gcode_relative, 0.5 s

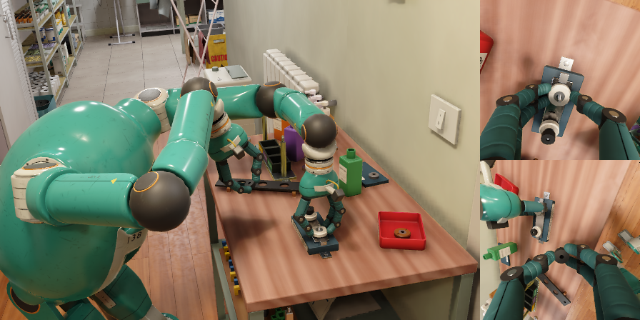R 418 21 161, 32 25 -91, -65 -65 -40, 12, tips 0 -15 145, 12 14 146, -12 15 147. L 566 48 45, 0 -1 -100, -76 -65 0, 27, tips 0 23 145, 12 -21 146, -12 -22 147. Base. Camera 752 -947 688, -31 85 -42, 95 31 -6

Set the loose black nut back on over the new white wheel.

T1 G91 G1 X0.0 Y0.0 Z0.0 A0.0 B0.0 C0.0 S0.1
T2 G91 G1 X-0.2 Y0.0 Z15.6 A0.0 B0.0 C0.0 S38.2
T2 M100 (thumb) 0.0 22.7 6.1
T2 M100 (index) 0.0 -18.1 3.6
T2 M100 (middle) 0.0 -20.2 4.9
